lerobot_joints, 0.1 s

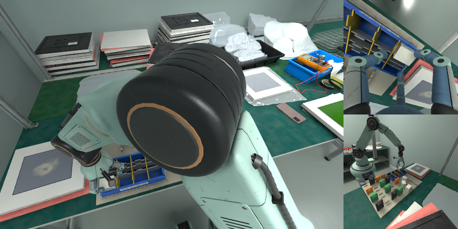R joints -48 26 102 -9 46 -39, 308 366 856, -2 0 -100, -5 100 0, 67, tips 0 -41 147, 36 21 147, -36 20 146. Torso joints 191. Base. Camera 52 190 1437, 63 -17 -75, -26 -96 0
{"j1.pos": -47.7, "j2.pos": 26.3, "j3.pos": 101.9, "j4.pos": -9.4, "j5.pos": 45.9, "j6.pos": -39.2, "grip.pos": 47, "thumb_x.pos": 0.0, "thumb_y.pos": -41.4, "thumb_z.pos": 146.5, "index_x.pos": 36.1, "index_y.pos": 20.6, "index_z.pos": 146.9, "middle_x.pos": -35.6, "middle_y.pos": 20.3, "middle_z.pos": 146.5, "t1.pos": 191.3, "forward.pos": 0.0, "left.pos": 0.0, "turn_left.pos": 0.0}

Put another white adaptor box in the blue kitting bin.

{"j1.pos": -44.0, "j2.pos": 25.6, "j3.pos": 99.8, "j4.pos": -8.3, "j5.pos": 48.4, "j6.pos": -49.9, "grip.pos": 47, "thumb_x.pos": 0.0, "thumb_y.pos": -41.7, "thumb_z.pos": 146.7, "index_x.pos": 36.2, "index_y.pos": 20.7, "index_z.pos": 146.8, "middle_x.pos": -35.8, "middle_y.pos": 20.4, "middle_z.pos": 146.5, "t1.pos": 191.3, "forward.pos": 0.0, "left.pos": -0.1, "turn_left.pos": 0.0}
